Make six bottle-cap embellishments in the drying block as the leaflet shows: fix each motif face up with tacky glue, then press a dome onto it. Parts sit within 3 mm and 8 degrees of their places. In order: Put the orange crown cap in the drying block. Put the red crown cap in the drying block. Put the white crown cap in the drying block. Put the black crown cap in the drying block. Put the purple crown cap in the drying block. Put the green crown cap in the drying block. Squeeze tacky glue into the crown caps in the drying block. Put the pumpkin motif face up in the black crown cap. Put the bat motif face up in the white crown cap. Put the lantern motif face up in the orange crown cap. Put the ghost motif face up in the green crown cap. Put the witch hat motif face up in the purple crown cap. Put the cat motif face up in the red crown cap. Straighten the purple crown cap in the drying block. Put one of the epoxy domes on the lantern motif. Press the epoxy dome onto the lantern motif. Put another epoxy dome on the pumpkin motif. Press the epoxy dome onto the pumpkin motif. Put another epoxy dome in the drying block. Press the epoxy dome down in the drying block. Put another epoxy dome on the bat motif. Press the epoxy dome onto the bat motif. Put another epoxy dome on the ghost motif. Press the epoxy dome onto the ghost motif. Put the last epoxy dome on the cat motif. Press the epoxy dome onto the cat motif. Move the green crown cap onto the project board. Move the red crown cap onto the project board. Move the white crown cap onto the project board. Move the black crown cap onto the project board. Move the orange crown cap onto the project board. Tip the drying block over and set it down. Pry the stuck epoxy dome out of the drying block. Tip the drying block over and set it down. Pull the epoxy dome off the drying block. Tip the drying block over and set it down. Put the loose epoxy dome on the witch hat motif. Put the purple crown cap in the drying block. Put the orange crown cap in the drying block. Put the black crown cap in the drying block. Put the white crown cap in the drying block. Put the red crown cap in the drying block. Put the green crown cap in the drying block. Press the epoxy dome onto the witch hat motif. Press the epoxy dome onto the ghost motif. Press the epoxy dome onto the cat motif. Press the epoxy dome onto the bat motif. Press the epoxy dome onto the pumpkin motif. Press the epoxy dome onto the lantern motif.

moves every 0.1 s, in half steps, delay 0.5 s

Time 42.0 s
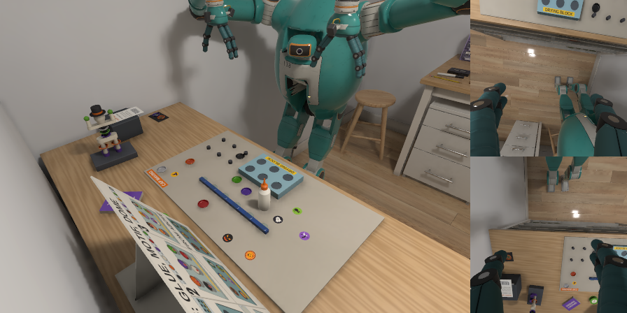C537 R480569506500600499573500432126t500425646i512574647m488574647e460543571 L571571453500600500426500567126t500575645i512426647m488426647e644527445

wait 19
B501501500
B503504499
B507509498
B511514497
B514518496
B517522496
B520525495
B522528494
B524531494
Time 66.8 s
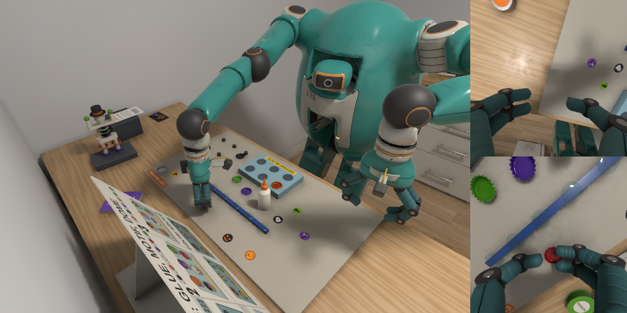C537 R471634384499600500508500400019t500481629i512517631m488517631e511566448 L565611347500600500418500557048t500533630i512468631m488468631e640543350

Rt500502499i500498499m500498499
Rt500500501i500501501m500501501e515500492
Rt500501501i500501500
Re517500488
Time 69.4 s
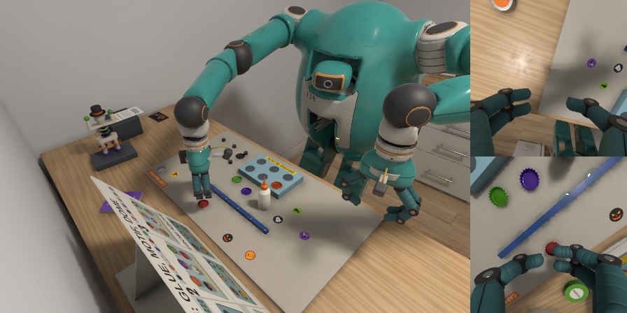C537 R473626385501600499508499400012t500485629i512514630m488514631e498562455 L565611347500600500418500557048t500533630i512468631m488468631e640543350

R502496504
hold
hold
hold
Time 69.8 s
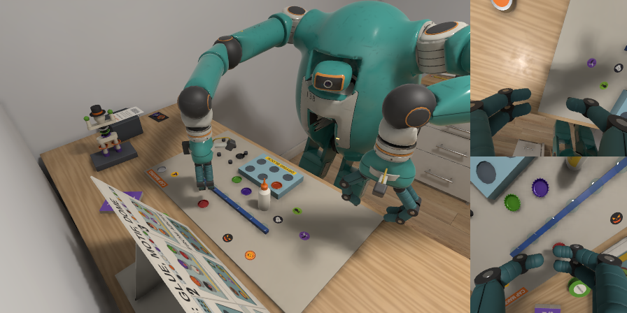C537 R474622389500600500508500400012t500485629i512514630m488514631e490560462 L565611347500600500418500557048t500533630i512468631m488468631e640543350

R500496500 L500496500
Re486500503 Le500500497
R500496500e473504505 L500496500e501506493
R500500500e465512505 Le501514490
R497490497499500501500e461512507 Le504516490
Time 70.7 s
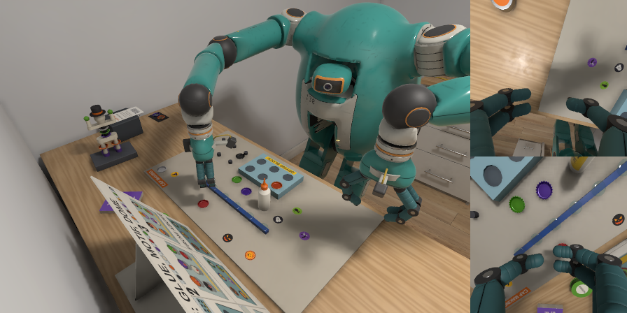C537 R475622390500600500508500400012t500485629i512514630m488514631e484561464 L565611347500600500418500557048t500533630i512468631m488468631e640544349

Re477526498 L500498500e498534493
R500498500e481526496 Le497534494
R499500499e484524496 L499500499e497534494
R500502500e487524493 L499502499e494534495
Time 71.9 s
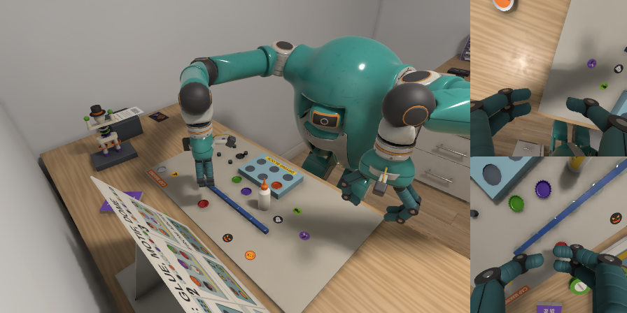C537 R474622390500600499508499400012t500485629i512514630m488514631e470576464 L566610347500600499417500556048t500533630i512468631m488468631e640563345

hold
R491524483t500495500i500505500m500505500
R482544469501502499500t500487501i500514500m500514500
R479552464t500483501i500517500m500517500
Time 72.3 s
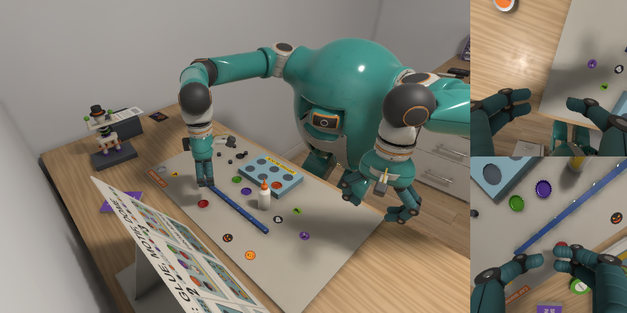C537 R474622390500600499508499400012t500485629i512514630m488514631e470576464 L566611347500600499417500556048t500533630i512468631m488468631e640563345

R480548465500502500500
R487530479
hold
R500500500499500501500
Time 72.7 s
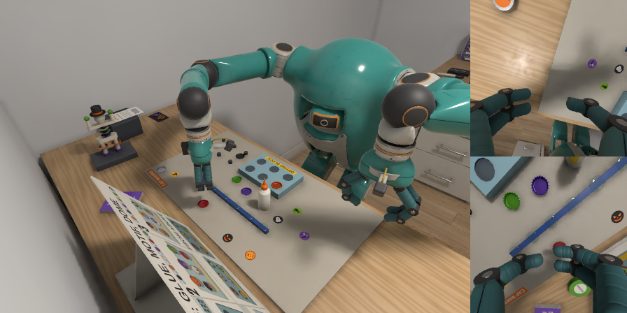C537 R473625387500600500508500400017t500482629i512516630m488516631e471577462 L566611347500600499417500556048t500533630i512468631m488468631e640563345

R500500500
R500504500t500500499
R501520501
R504534504
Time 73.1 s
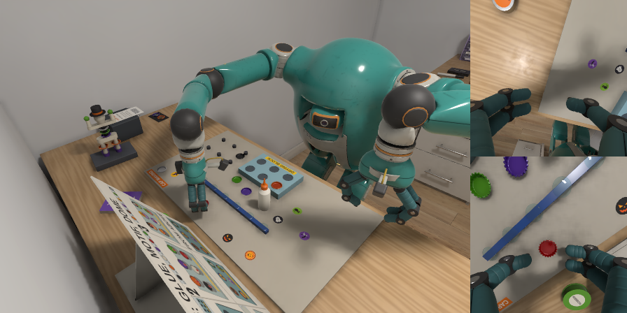C537 R470633382501600500507500400047t500467630i512531631m488531631e475581456 L566611347500600499417500556048t500533630i512468631m488468631e640563345

R503530503
R501520501
hold
R501506501500500500500
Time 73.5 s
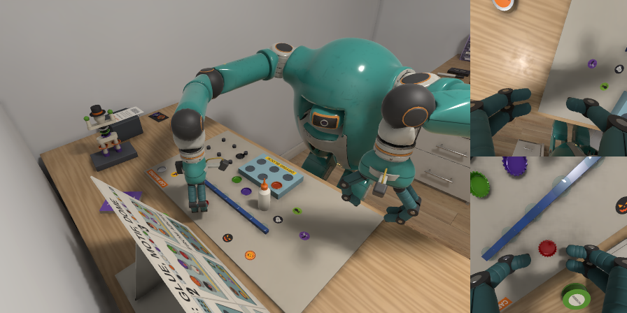C537 R470634382500600500507500400048t500467630i512532631m488532631e475582456 L566611347500600499417500556048t500533630i512468631m488468631e640563345

hold
Ri500501501m500501501
Rt500504501i500496501m500496501
R501504501t500511500i500488500m500488500
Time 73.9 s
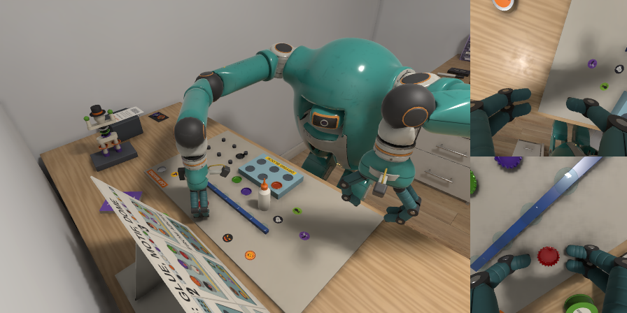C537 R470638382500600500507500400047t500467629i512531630m488531630e474585457 L566611347500600499417500556048t500533630i512468631m488468631e640563345

hold
R499504501t500512500i500488500m500488500
Rt500508500i500495500
R500502500t500504500i500499500
Rt500495499i500499499m500500499
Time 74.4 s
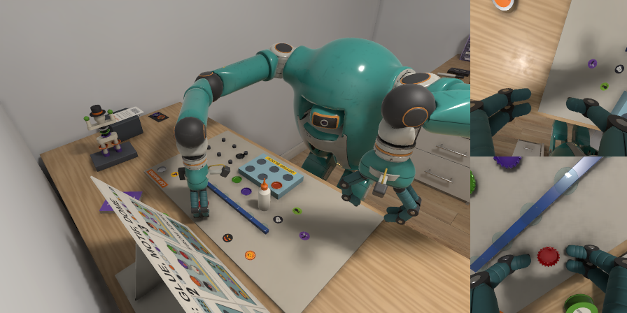C537 R470638382500600499506499400047t500467629i512531630m488531630e474585457 L566611347500600499417500556048t500533630i512468631m488468631e640563345

Rt500497498i500497498m500498498
Ri500497499m500499499
Rt500502499i500495499m500496499
Ri500496500
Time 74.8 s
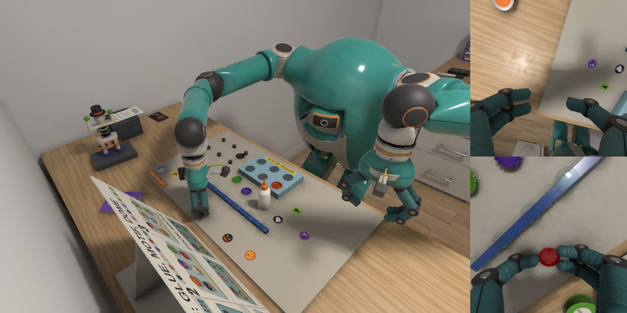C537 R470638382500600500506500400023t500479630i512520631m488519631e474585457 L566611347500600499417500556048t500533630i512468631m488468631e640563345

Rt500503500m500497500
hold
hold
R500484500
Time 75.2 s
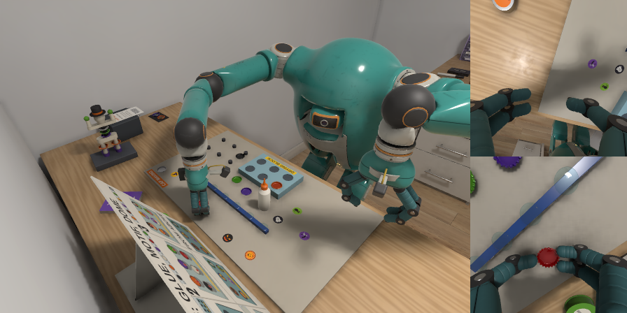C537 R470639382500600500507500400025t500476628i512518630m488518630e474585457 L566611347500600499417500556048t500533630i512468631m488468631e640563345

R503464503
R512454511500494500500t500503499i500497499m500497499
R526458525500486500500
R550472546500474500500i500497499e469486545
R569490567500462500500m500497500e464494554
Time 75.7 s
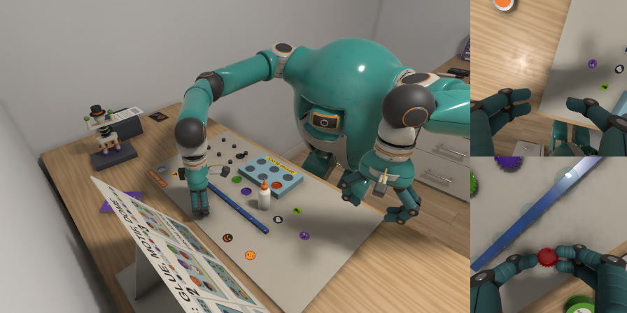C537 R470637382500600500507500400022t500477629i512517630m488517630e475584457 L566611347500600499417500556048t500533630i512468631m488468631e640563345

R580500578500456500500e466502553
R585500579501454499500
R586502581501454499500
R586498581501454499500
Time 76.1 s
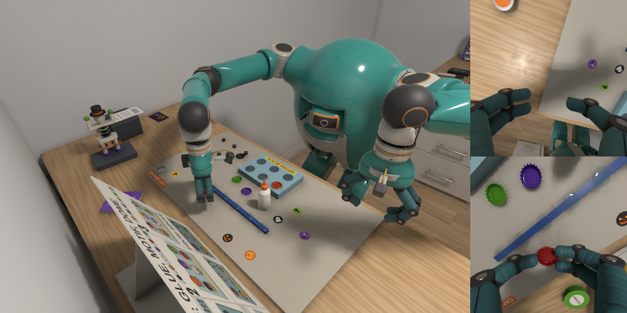C537 R476629388499600499518500402022t500477629i512516630m488516630e471580462 L566611347500600500417500556048t500533630i512468631m488468631e640563345

R585500579503456497500
R579502574503458497500
R557500553501468499500e499498504
R536500534501480499500e499492504
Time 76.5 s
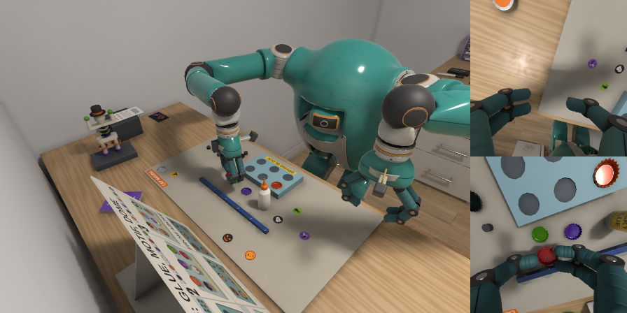C537 R495629405499600499550500413022t500477629i512516630m488516631e464581473 L566611347500600500417500556048t500533630i512468631m488468631e640564345

R519500515501490499500e500496500
hold
hold
hold
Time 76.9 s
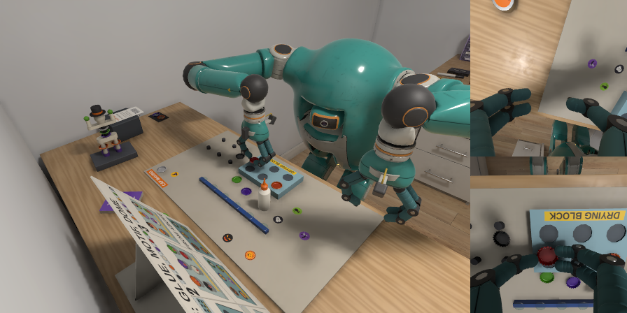C537 R511629420499600499573500432022t500477629i512516630m488516631e463581476 L566611347500600500417500556048t500533630i512468631m488468631e640564345

R504514498501490499500
R506526497501482499500
R503524497500488500500
R501514499
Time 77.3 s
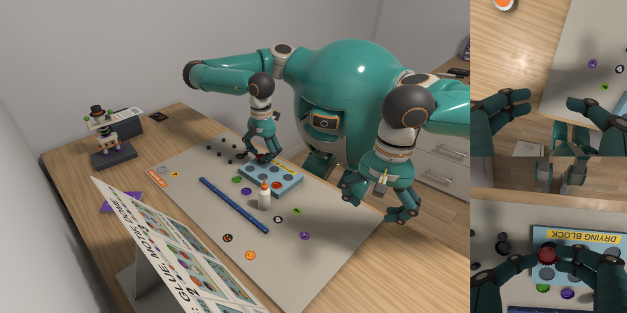C537 R513629422500600500576500435022t500477629i512516630m488516631e463581476 L565611347500600499417500556048t500533630i512468631m488468631e640564345

hold
R500502500
hold
hold
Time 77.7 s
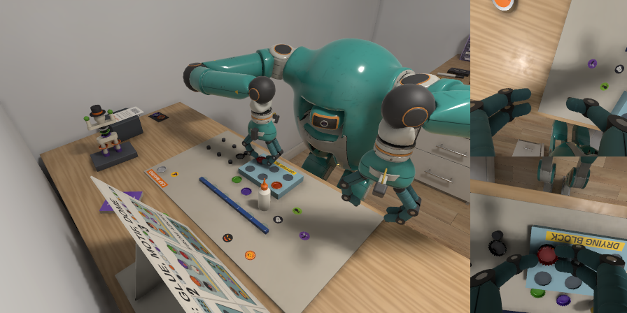C537 R514633421500600500581500441022t500477629i512516630m488516631e463583476 L566611347500600499417500556048t500533630i512468631m488468631e640564345

Rt500502499i500498499
R500500500t500501500i500499500m500499500
Rt500499500i500501500m500501500
Rt500498500i500503500m500502500
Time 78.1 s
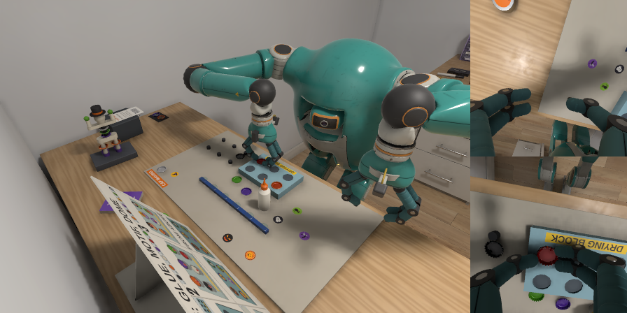C537 R514634421500600500581500441022t500477629i512516630m488516631e463584475 L566611347500600499417500556048t500533630i512468631m488468631e640564345

Rt500496500i500504500m500504500
Rt500493500i500509500m500510500
Rt500490502i500514500m500515500
Rt500493501
hold
R500500500i500503500
hold
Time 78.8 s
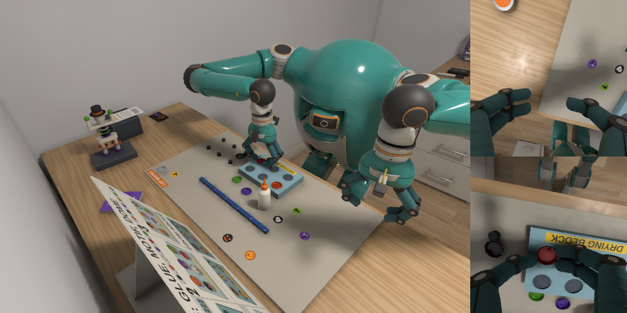C537 R514634421500600500581500441027t500474629i512519631m488518631e463584476 L566611347500600499417500556048t500533630i512468631m488468631e640564345

Rt500500499
hold
R500498500
R500496500
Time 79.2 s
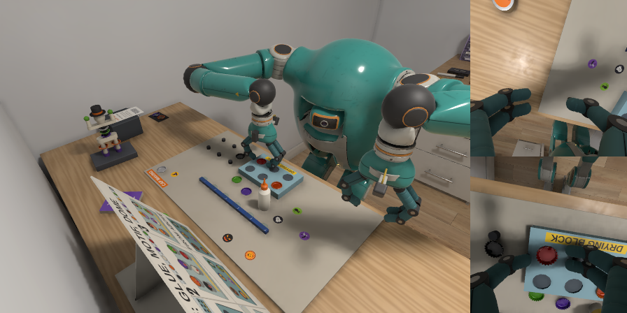C537 R514634421500600500581500441048t500467630i512532631m488532631e463584476 L566611347500600499417500556048t500533630i512468631m488468631e640564345

R500490500
R497484500
R483482501500506500500
R463484501500516500500
R434490501500528500500
R407498500500540500500
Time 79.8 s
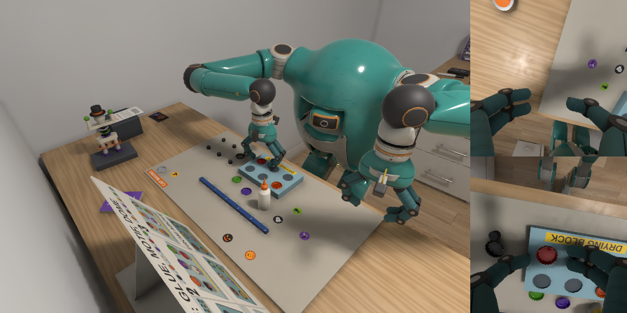C537 R514633421500600500581500441048t500467629i512532631m488532631e463583475 L566611347500600499417500556048t500533630i512468631m488468631e640564345

R392502501500546500500
R385500500500548500500
R387500498500548500500
R388500499501548501500
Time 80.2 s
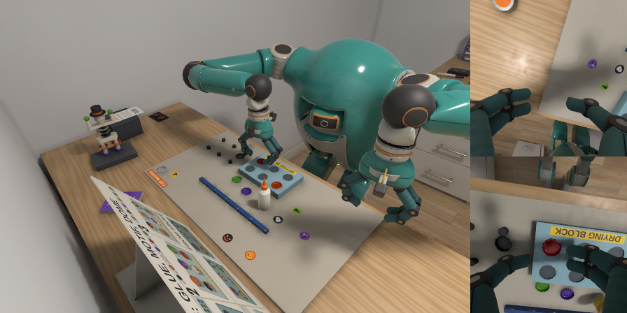C537 R508629421500600500576500435048t500467629i512532631m488532631e461581481 L566611347500600499417500556048t500533630i512468631m488468631e640564345

R385502500501550501500
R385502500500550503500e498490517
R385500500500548503500
R387500501499548501500
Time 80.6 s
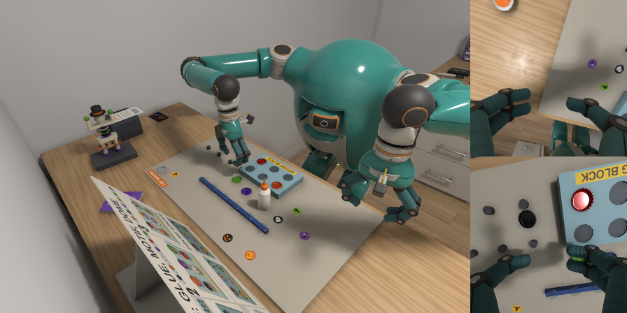C537 R484629422501600500549499413048t500467629i512532631m488532631e458581492 L565611347500600499417500556048t500533630i512468631m488468631e640564345

R391510502499546501500
R398514501500542503500
R424516500501532501500
R453514497501520501500
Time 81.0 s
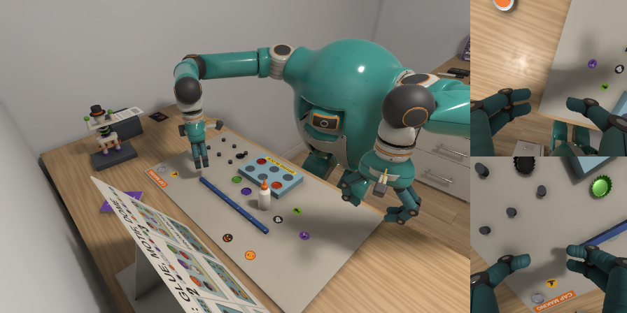C537 R459629422501600500513500401048t500467629i512532631m488532631e457580496 L565611347500600499417500556048t500533630i512468631m488468631e640564345

R480510498500510503500
R496504499
hold
R500500500
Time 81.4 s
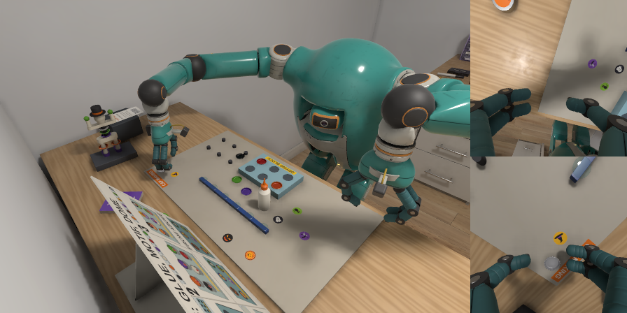C537 R436631422501600500480500402048t500467629i512532631m488532631e458581493 L565611347500600499417500556048t500533630i512468631m488468631e640564345

R500504500t500504500i500496500m500496500
R500522500t500512500i500488500m500488500
R503538500499500499500i500488500
R503530500t500512500i500488500m500488500
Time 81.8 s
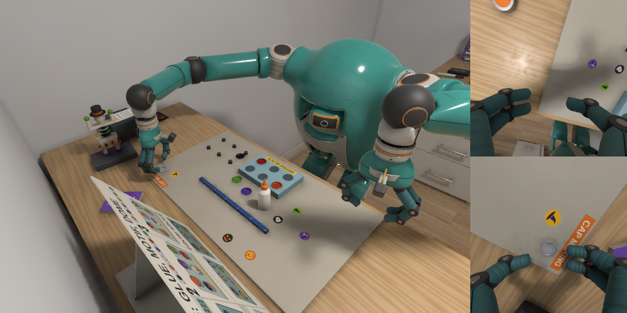C537 R432633422500600500473500404048t500467629i512532631m488532631e458582492 L566611347500600499417500556048t500533630i512468631m488468631e640564345

R501514501t500509500i500495500m500494500
Rt500498500i500499500m500495500
Rt500495499i500498499m500499499
R500506500t500497498i500496498m500497498
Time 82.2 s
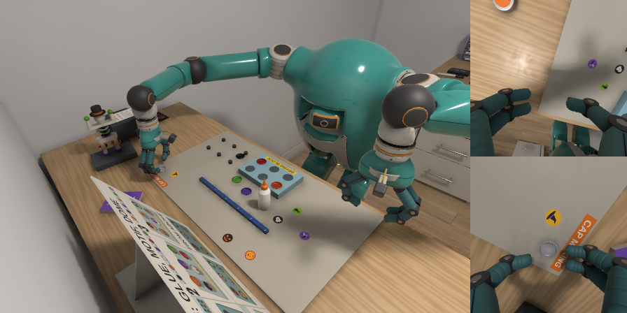C537 R432636422500600500473500404035t500473629i512526631m488526631e458584492 L566611347500600499417500556048t500533630i512468631m488468631e640564345

Rm500498499
Rt500503499i500495499m500496499
hold
Rm500497500
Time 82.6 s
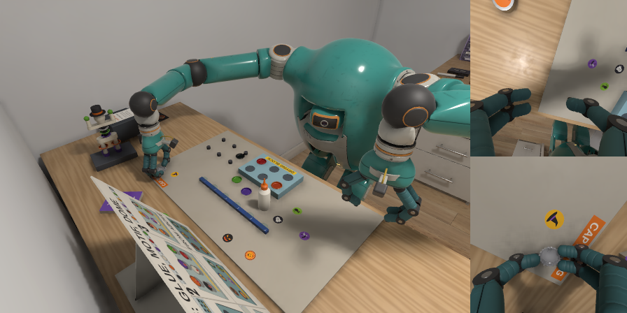C537 R432638422500600499473499404024t500479630i512520631m488519631e458585493 L566611347500600499417500556048t500533630i512468631m488468631e640564345

hold
hold
hold
R499482501
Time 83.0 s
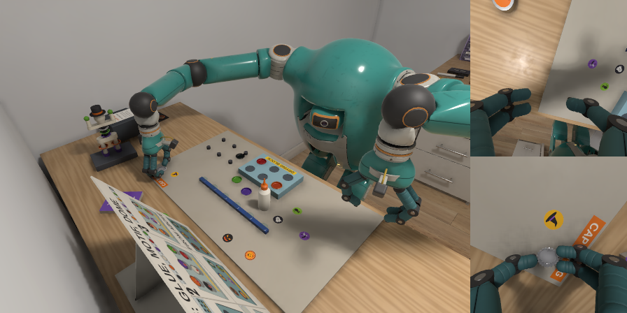C537 R432639422500600499473499404023t500477628i512517630m488517630e458585492 L566611347500600499417500556048t500533630i512468631m488468631e640564345

R503464500500498500500
R518452498499490501500t500503500i500497500m500497500e499472504
R539456496500480500500
R573472492500464500500
R601490488500450500500
R618498488500442500500
R624500487501438499500
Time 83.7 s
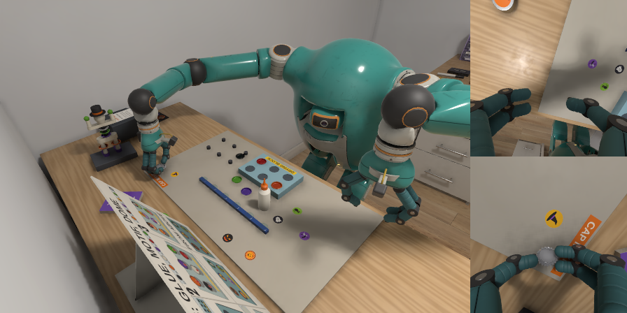C537 R433634422500600499475499403022t500477629i512516630m488516630e458582493 L565611347500600499417500556048t500533630i512468631m488468631e640564345

R625500486501436499500e505498474
R625498486500438497500e506496470
R627500485500438497500
R624500485500438500500
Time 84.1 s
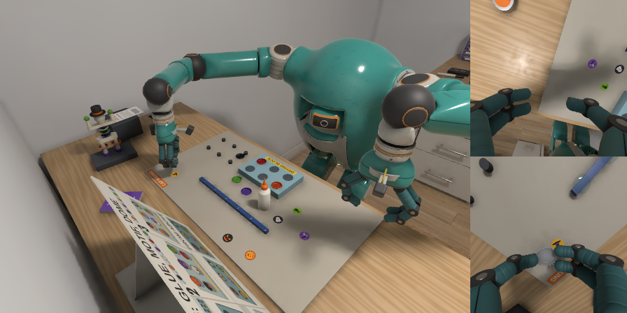C537 R450629420499600499505499400021t500477630i512516631m488516631e458580494 L566611347500600499417500556048t500533630i512468631m488468631e640564345

R625498486500438500500
R624498487500438497500
R621500488500440497500
R611500486500444500500
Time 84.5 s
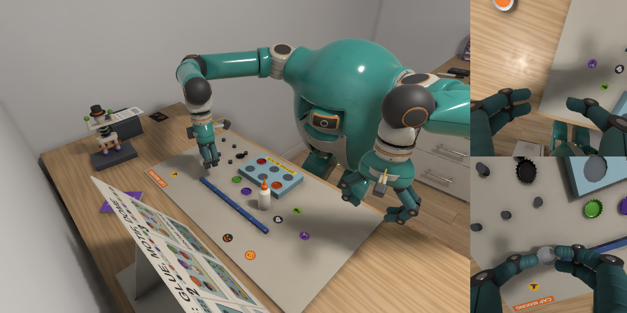C537 R478629417500600499550500414021t500477630i512516631m488516631e459580487 L566611347500600499417500556048t500533630i512468631m488468631e640564345

R583500490500458500500
R552500494500474497500
R524500498500488497500
hold
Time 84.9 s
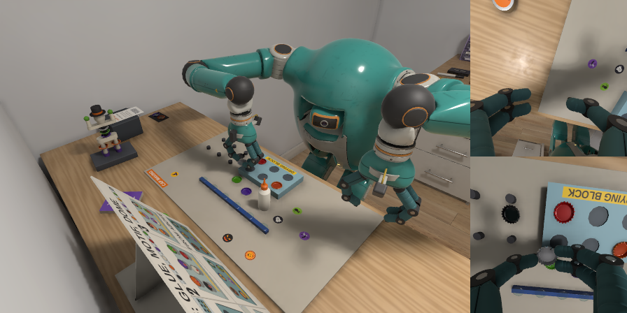C537 R506629414500600499585500447021t500477630i512516631m488516631e464582473 L566611347500600499417500556048t500533630i512468631m488468631e640564345

hold
hold
R504516498500494500500
R507530498500488500500e503510497
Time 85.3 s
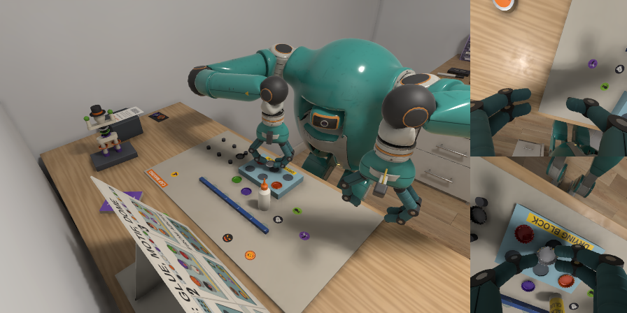C537 R522629412500600500596500472021t500477630i512516631m488516631e469582464 L566611347500600499417500556048t500533630i512468631m488468631e640564345

R506526500500490500500
R503514500
R500508500
hold
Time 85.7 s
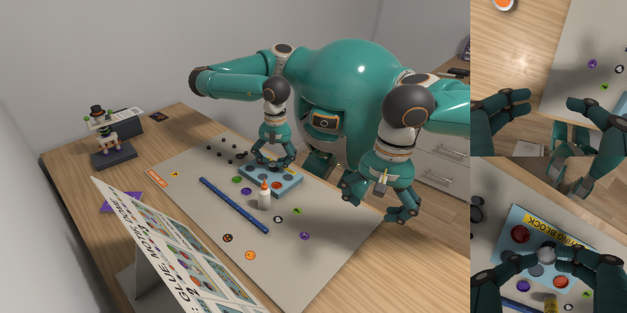C537 R522630412500600500597500474021t500477630i512516631m488516631e469583464 L566611347500600499417500556048t500533630i512468631m488468631e640564345

hold
Rt500502499i500498499m500498499
R500500500t500500501i500499500m500499500
Rt500498500i500502500m500502500
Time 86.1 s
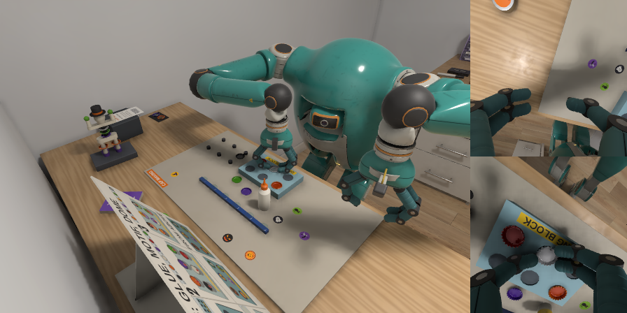C537 R523634411500600500598500478021t500477630i512516631m488516631e470584463 L566611347500600499417500556048t500533630i512468631m488468631e640563345

Rt500497500i500503500m500503500
Rt500495500i500505500m500505500
Rt500492501i500511500m500511500
Rt500491501i500514500m500514500
Rt500494500
Rt500496500
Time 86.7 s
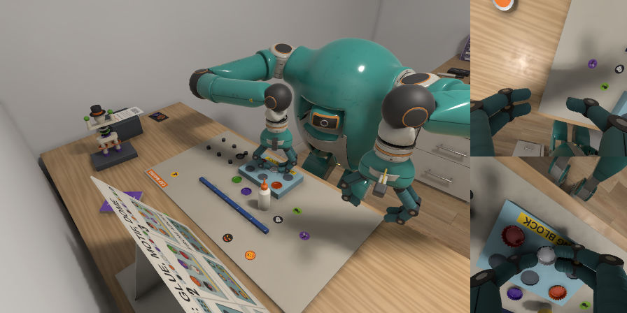C537 R523634411500600500598500478023t500476630i512516631m488516631e470584463 L566611347500600499417500556048t500533630i512468631m488468631e640563345

hold
Rt500499500
Rt500501500
hold
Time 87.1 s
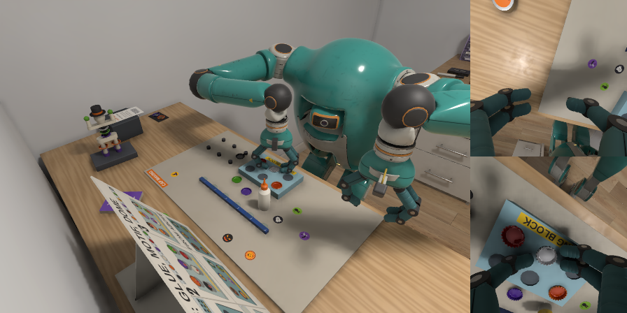C537 R523634411500600500598500478042t500468630i512528631m488528631e470584463 L566611347500600499417500556048t500533630i512468631m488468631e640563345

R500498500
R500490500
R500480500
R493472504500508500500
R485470513500520500500
R468476528500542500500
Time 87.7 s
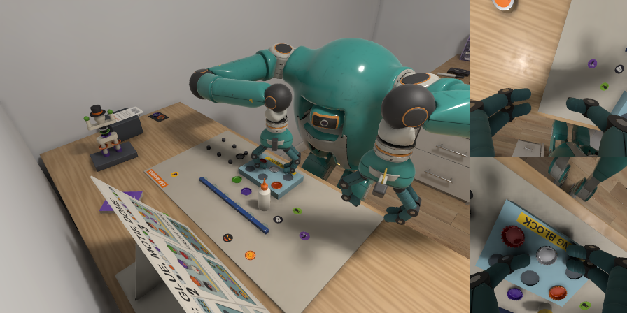C537 R523634411500600500598500478048t500466630i512532631m488532631e470584463 L566611347500600499417500556048t500533630i512468631m488468631e640563345

R451490544501570501500
R438502557501588501500
R433508563501594499500
R433516563501596499500e468496596
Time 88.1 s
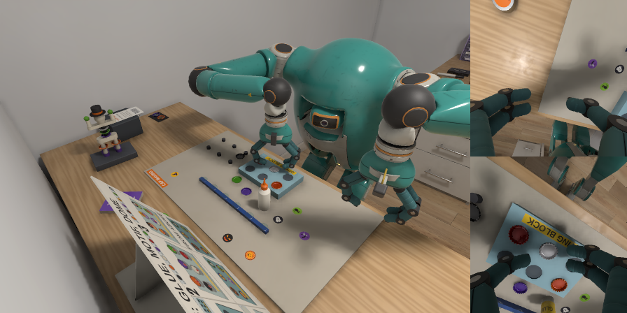C537 R522628413500600499596500471048t500467630i512532631m488532631e469581465 L566611347500600499417500556048t500533630i512468631m488468631e640563345

R435524560501594501500e473494596
R445524550501580501500
R463518534500556500500
R481512518500530500500
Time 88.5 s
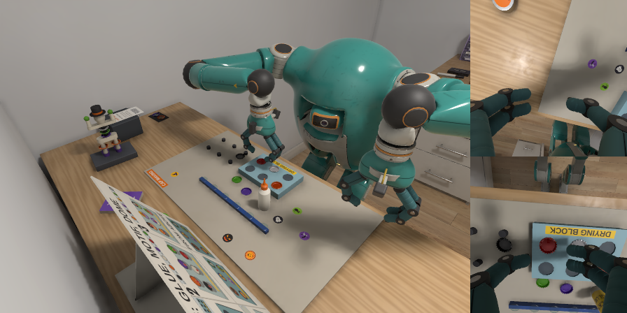C537 R509627424500600499562499421048t500467630i512532631m488532631e461580481 L566611347500600500417500556048t500533630i512468631m488468631e640563345

R492504506
R499500501503502500500
R500500500
R500500500500500500500
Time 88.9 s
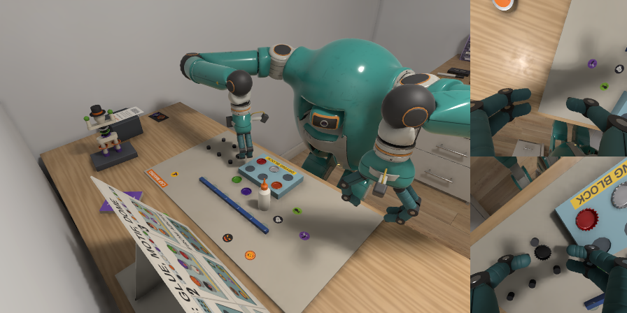C537 R497632435500600499508499400048t500467630i512532631m488532631e457580498 L565611347500600499417500556048t500533630i512468631m488468631e640564345

R500512500t500508500i500492500m500492500
R501536501t500512500i500488500m500488500
R501540501i500488500m500488500
R501522499t500511499i500487499m500488499
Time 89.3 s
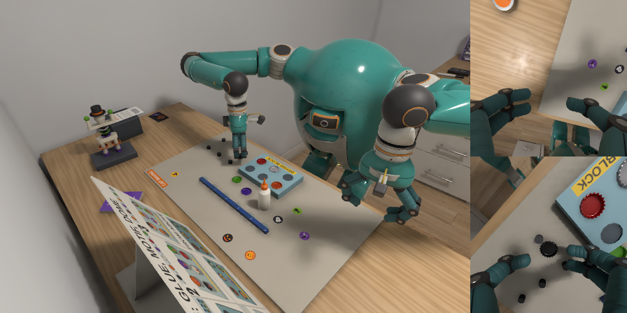C537 R496633436500600500503500400048t500467630i512532631m488532631e457580499 L566611347500600499417500556048t500533630i512468631m488468631e640564345

R501506499t500508499i500494499m500494499
Rt500496500i500499500m500499500
Rt500496499i500499499m500499499
Rt500498498i500498499m500498499
